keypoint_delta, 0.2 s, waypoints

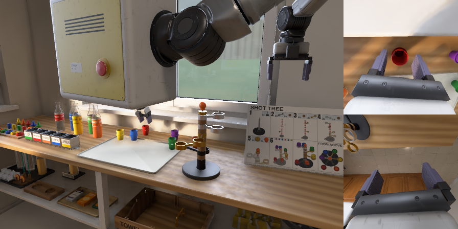R 374 56 754, 0 100 0, 96 0 -28, 94. L -174 396 1473, 22 93 30, 82 0 -58, 60. Base. Camera 1294, 0 23 97, 100 0 0

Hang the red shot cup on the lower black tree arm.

R500500500 L499502500501501501500500501 B500500500
